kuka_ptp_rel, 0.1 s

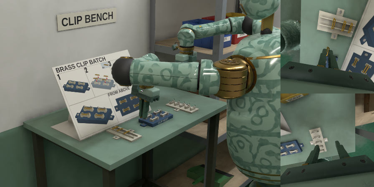R joints 114 35 -109 86 -108 97 -162, 561 -208 131, 0 -1 -100, 1 -100 1, 52. L joints 101 33 -101 101 113 -97 9, 508 146 68, 7 5 -100, 100 0 7, 9. Torso joints 271. Base. Camera -453 1203 661, 64 -69 -33, -73 -68 0

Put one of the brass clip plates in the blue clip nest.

L: PTP_REL {A1 0.07, A2 -4.05, A3 -0.22, A4 -2.81, A5 -0.31, A6 -0.29, A7 1.57}
L: GRIP(8.3)
